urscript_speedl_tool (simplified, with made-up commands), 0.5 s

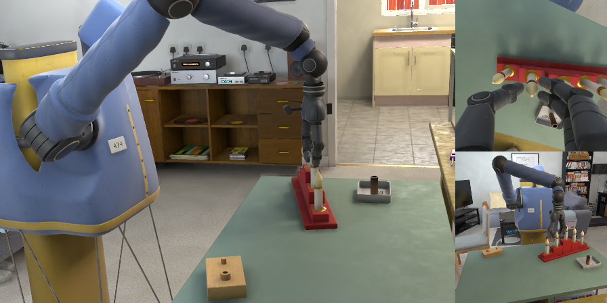R 222 447 1555, -1 100 0, -2 0 100, 26, tips 0 -25 177, 15 23 178, -15 24 178. Camera 615, -1 26 97, 100 6 0

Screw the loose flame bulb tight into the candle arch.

speedl(in_tool([-0.003, 0.004, 0.001, 0.00, 0.00, -1.91]), a=5)
rq_move(211)
set_thumb([0.000, 0.000, 0.000])
set_index([0.000, 0.000, 0.000])
set_middle([0.000, 0.000, 0.000])
